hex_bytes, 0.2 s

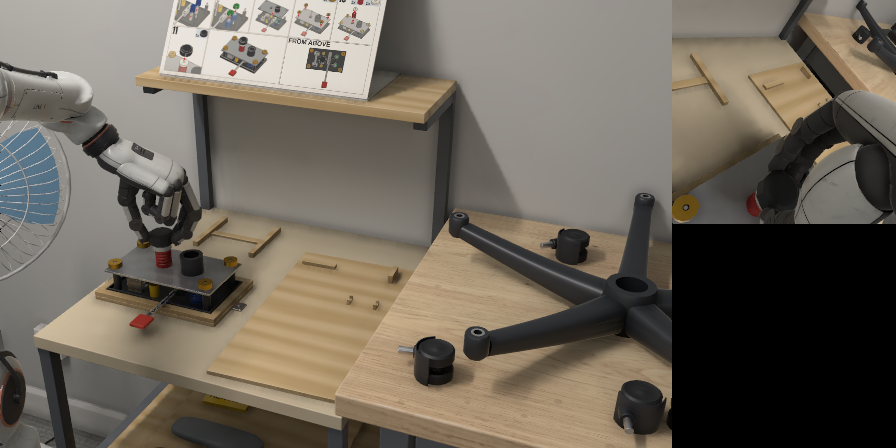R -314 662 1321, 0 100 1, 100 0 9, 36, tips 21 37 176, 34 94 177, 8 95 177, -14 61 79, -31 60 72. Base. Camera 785, 0 44 90, 100 -1 0

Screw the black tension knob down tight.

7FF7F98017FE80A9CCD71800800800800800800800800800800800800800800800800800800
